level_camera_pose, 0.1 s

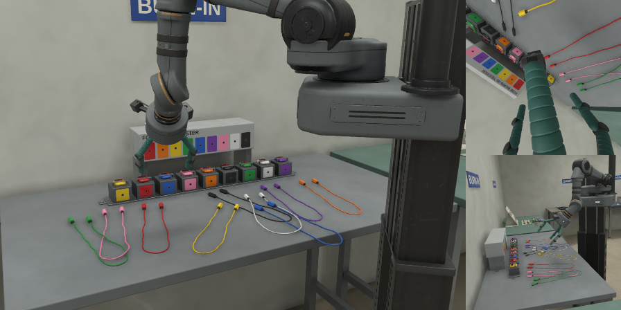R -188 332 1185, -18 72 67, 21 69 -69, 128. Base. Camera 526, 0 26 96, 100 0 0
R453583546482572567521569431128 B500500500

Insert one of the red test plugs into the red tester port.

R457583548486569571514572432128
